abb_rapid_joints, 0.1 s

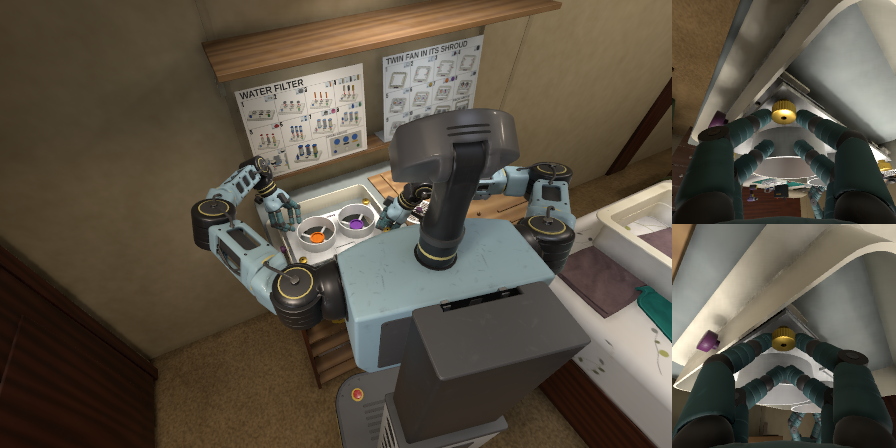R joints 78 47 -89 122 -108 62 106, 431 -48 75, 22 39 -90, -87 49 0, 17, tips 19 -17 131, 19 17 130, -19 7 127, -19 -5 127. L joints 94 41 -110 64 -54 86 -24, 519 244 77, -29 -34 -89, 77 -64 0, 22, tips 18 19 131, 19 -19 131, -19 -19 131, -19 19 131. Torso joints 649. Base. Camera -240 205 828, 69 -10 -72, -20 -98 -6
T_ROB_R: MoveAbsJ [77.9,47.4,-89.5,121.6,-108.4,61.5,105.9], vmax, fine, tool0;
T_ROB_R: g_MoveTo 17.3;
T_ROB_R: Set_thumb [18.8,-16.9,131.1];
T_ROB_R: Set_index [18.6,16.6,130.4];
T_ROB_R: Set_middle [-18.6,6.9,127.1];
T_ROB_R: Set_ring [-18.6,-4.7,126.7];
T_ROB_L: MoveAbsJ [94.2,41.4,-110.0,63.7,-54.2,86.1,-23.5], vmax, fine, tool0;
T_ROB_L: g_MoveTo 21.8;
T_ROB_L: Set_thumb [18.2,18.6,130.8];
T_ROB_L: Set_index [18.6,-19.4,131.3];
T_ROB_L: Set_middle [-18.6,-18.5,130.7];
T_ROB_L: Set_ring [-18.6,18.7,130.6];
Set_torso [648.6];
Set_base [0.0,0.0,0.0];

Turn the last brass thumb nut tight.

T_ROB_R: MoveAbsJ [77.8,47.4,-89.5,121.6,-108.3,61.5,105.8], vmax, fine, tool0;
T_ROB_R: g_MoveTo 2.3;
T_ROB_R: Set_thumb [18.7,-3.8,125.8];
T_ROB_R: Set_index [18.6,-4.3,120.6];
T_ROB_R: Set_middle [-18.6,-1.9,123.5];
T_ROB_R: Set_ring [-18.6,3.9,122.5];
T_ROB_L: MoveAbsJ [93.3,39.2,-109.7,60.6,-54.6,88.8,-29.8], vmax, fine, tool0;
T_ROB_L: g_MoveTo 6.5;
T_ROB_L: Set_thumb [19.2,18.6,130.8];
T_ROB_L: Set_index [18.6,-17.4,130.3];
T_ROB_L: Set_middle [-18.6,-18.5,131.7];
T_ROB_L: Set_ring [-18.6,19.7,130.6];
